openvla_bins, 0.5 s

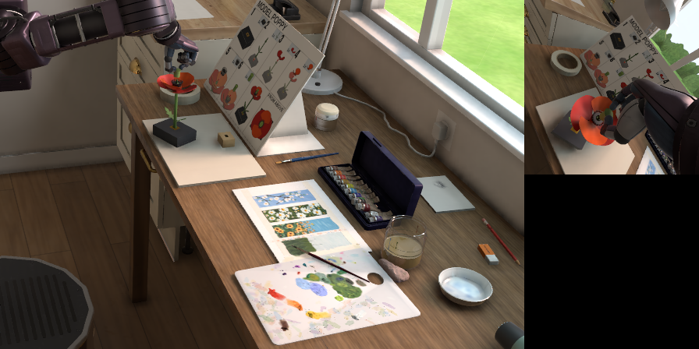R -203 -250 1943, -9 85 52, 66 -34 67, 6, tips 15 25 90, 15 50 93, 6 38 53, -8 36 47, -18 35 43. Base. Camera 992, 10 -85 -51

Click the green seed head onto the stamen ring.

128 132 131 128 128 128 0 128 126 129 128 129 128 128 127 130 128 128 129 129 127 130 128 128 128
